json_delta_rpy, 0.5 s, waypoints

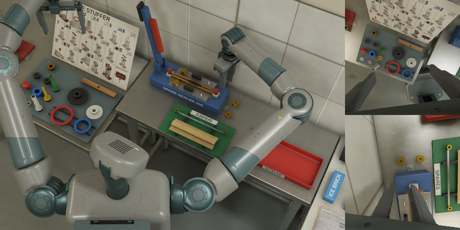R 617 -377 945, 1 2 -100, -71 71 1, 34. L 681 230 1192, 0 0 -100, 0 -100 0, 128. Base. Camera -488 -181 2447, 53 1 -85, 0 -100 -2

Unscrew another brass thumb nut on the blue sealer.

{"right": {"position": {"x": 88.1, "y": 147.6, "z": -15.1}, "rotation": {"roll": 1.5, "pitch": -0.1, "yaw": -20.0}}, "left": {"position": {"x": 0.2, "y": 0.8, "z": 0.0}, "rotation": {"roll": -0.1, "pitch": -0.1, "yaw": 0.0}}, "base": {"forward": -0.1, "left": 0.0, "turn_left": 0.0}}
